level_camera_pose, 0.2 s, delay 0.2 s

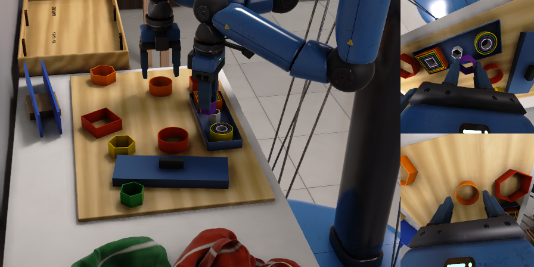R -89 756 1498, 0 100 0, 98 0 19, 69. L 29 736 1317, -1 100 -1, -31 -1 -95, 34. Base. Camera 1550, 1 53 85, 100 -2 0
R478689625500600500598500519069 L507684579499600499469499405034 B500500500

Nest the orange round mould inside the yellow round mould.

L512686585500600500468500405031
